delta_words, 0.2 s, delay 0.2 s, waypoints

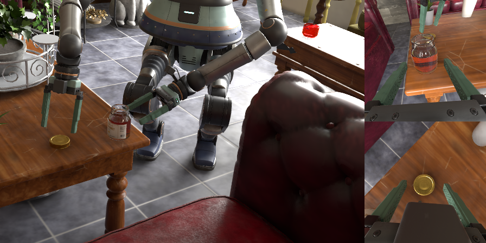R -276 719 1236, -7 94 -33, -97 1 23, 80. L -66 717 1344, -78 35 -52, -55 1 84, 80. Camera 779, 5 47 88, 99 -11 0

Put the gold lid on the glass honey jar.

R right 2 down 31 away 2 tipaway 1 L left 37 down 14 near 27
